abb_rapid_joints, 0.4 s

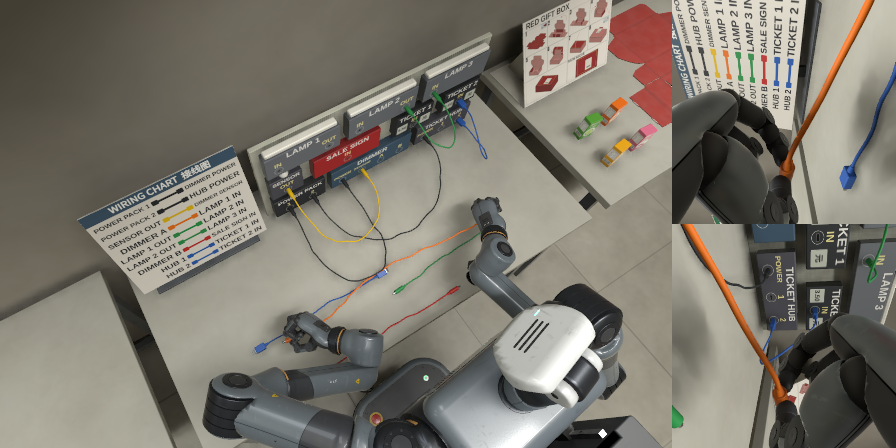R joints -34 16 -8 129 -51 -59 18, 380 -430 101, 7 -78 -62, 97 -10 23, 0, tips 16 34 108, 25 56 110, 6 45 63, -14 43 56. L joints 78 55 -127 136 11 -115 99, 426 237 95, 20 77 -61, -97 8 -22, 0, tips 16 -35 107, 25 -57 109, 6 -45 63, -14 -43 56. Torso joints 642. Base. Camera 162 286 1279, 34 -26 -90, -60 -80 0
T_ROB_R: MoveAbsJ [-33.7,15.8,-8.4,129.5,-51.2,-59.0,17.9], vmax, fine, tool0;
T_ROB_R: g_MoveTo 0.0;
T_ROB_R: Set_thumb [15.8,34.3,107.6];
T_ROB_R: Set_index [24.7,55.7,109.8];
T_ROB_R: Set_middle [5.6,44.8,63.5];
T_ROB_R: Set_ring [-13.5,42.7,56.5];
T_ROB_L: MoveAbsJ [78.0,55.4,-127.0,136.0,10.5,-115.2,99.0], vmax, fine, tool0;
T_ROB_L: g_MoveTo 0.0;
T_ROB_L: Set_thumb [15.8,-35.2,106.9];
T_ROB_L: Set_index [24.8,-56.9,109.3];
T_ROB_L: Set_middle [5.6,-45.3,63.2];
T_ROB_L: Set_ring [-13.5,-42.6,56.3];
Set_torso [641.6];
Set_base [0.0,0.0,0.0];

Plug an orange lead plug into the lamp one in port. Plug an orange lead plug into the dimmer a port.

T_ROB_R: MoveAbsJ [-38.6,17.2,-8.7,134.0,-50.6,-56.7,17.3], vmax, fine, tool0;
T_ROB_R: Set_thumb [18.9,41.8,104.6];
T_ROB_R: Set_index [24.2,47.2,104.3];
T_ROB_R: Set_middle [5.6,44.8,62.5];
T_ROB_R: Set_ring [-13.3,42.0,56.9];
T_ROB_L: MoveAbsJ [84.8,54.2,-134.0,140.8,12.0,-115.1,103.4], vmax, fine, tool0;
T_ROB_L: Set_thumb [19.1,-49.0,100.0];
T_ROB_L: Set_index [23.8,-43.4,100.7];
T_ROB_L: Set_middle [5.6,-44.8,63.5];
T_ROB_L: Set_ring [-13.4,-42.1,56.7];
